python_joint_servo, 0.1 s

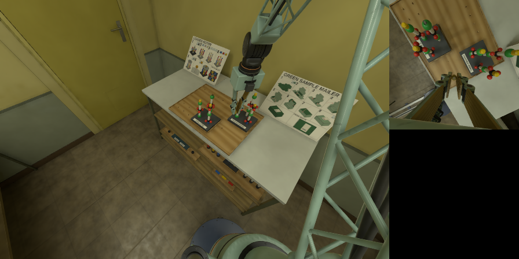R joints -23 32 114 -1 34 -11, 659 266 217, 0 -1 -100, 56 -83 1, 15. Torso joints 163. Base. Camera 47 241 784, 54 25 -80, 42 -91 0
arm.servo_j([-0.403, 0.558, 1.987, -0.013, 0.598, -0.185])
arm.gripper.move(0.015)
torso.move(0.163)
base.move(0.000, 0.000, 0.000)

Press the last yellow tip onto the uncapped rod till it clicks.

arm.servo_j([-0.449, 0.556, 1.883, -0.004, 0.707, -0.148])
arm.gripper.move(0.012)
